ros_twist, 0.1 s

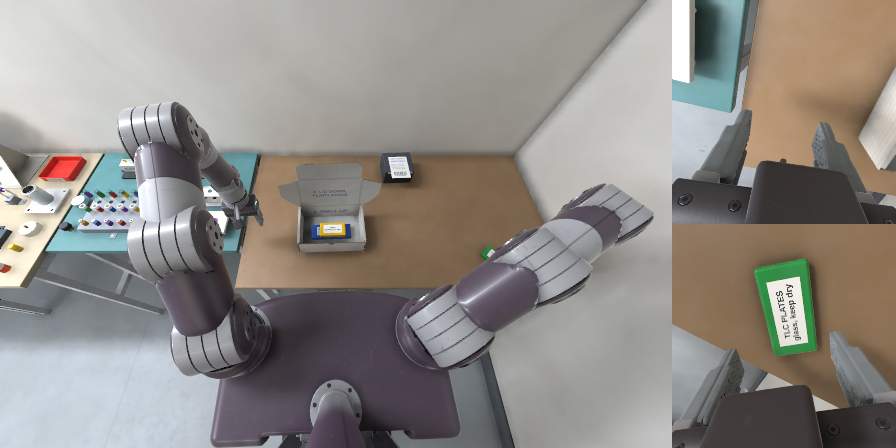R 300 -606 74, 0 2 -100, 66 -75 -2, 85. L 439 271 131, 0 0 -100, 4 -100 0, 60. Base. Camera 9 -5 856, 49 -1 -87, -3 -100 0

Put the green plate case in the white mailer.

right_twist: {linear: {x: 0.000, y: 0.000, z: 0.000}, angular: {x: 0.02, y: -0.01, z: -0.04}}
right_gripper: {position: 0.085}
left_twist: {linear: {x: 0.000, y: 0.000, z: 0.000}, angular: {x: 0.00, y: 0.00, z: 0.00}}
left_gripper: {position: 0.060}
cmd_vel: {linear: {x: 0.000, y: 0.000}, angular: {z: 0.00}}
